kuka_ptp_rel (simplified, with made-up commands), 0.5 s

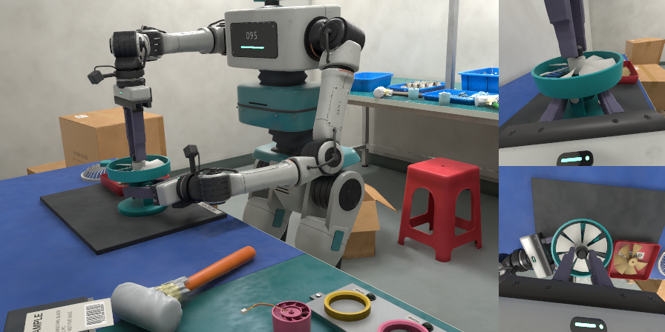R joints 90 -1 -86 56 -92 93 65, 540 25 153, 0 0 -100, -13 -99 0, 33. L joints 22 11 -11 71 -87 70 -85, 542 16 63, 24 -96 -16, -97 -24 0, 59. Torso joints 368. Base. Camera 1099 1180 463, -59 -76 -27, -78 62 -5

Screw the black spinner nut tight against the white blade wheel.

R: PTP_REL {A1 0.37, A2 -0.21, A3 -0.73, A4 -0.26, A5 0.49, A6 -0.23, A7 -58.61}
L: GRIP(49.4)
